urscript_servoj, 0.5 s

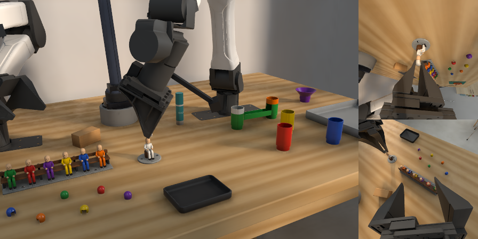R joints -25 -63 155 65 45 114, 226 -213 131, 55 53 -65, 74 -66 9, 75. L joints 48 11 107 51 62 -69, 259 12 61, -24 -44 -87, 87 -50 2, 13. Camera 909 -169 330, -88 33 -34, 36 93 -2
servoj([-0.4422, -1.0948, 2.7053, 1.1319, 0.7788, 1.9845]) # right
rq_move(0) # right
servoj([0.8417, 0.1945, 1.8607, 0.8919, 1.0829, -1.2038]) # left
rq_move(212) # left

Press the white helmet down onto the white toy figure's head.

servoj([0.8482, 0.2076, 1.8549, 0.8917, 1.0801, -1.2078]) # left
rq_move(221) # left
